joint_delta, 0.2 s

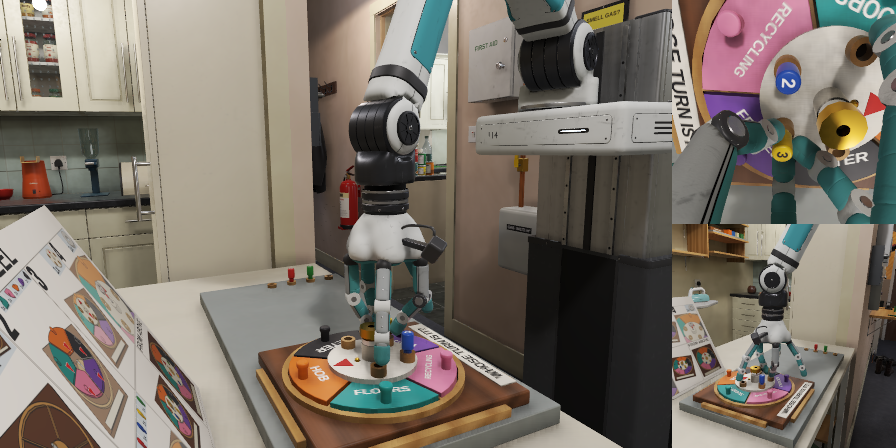R joints -19 49 105 0 26 70, 540 169 91, 0 0 -100, 63 -77 0, 10, tips 0 -13 146, 89 -29 145, 7 10 147, -8 11 146, -89 -29 145. Torso joints 838. Base. Camera 827 670 319, -39 -90 -16, -92 40 -3

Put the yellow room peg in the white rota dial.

R501499501500501499490t500499500i500500500m500499500r500499500l500500500 B500500500
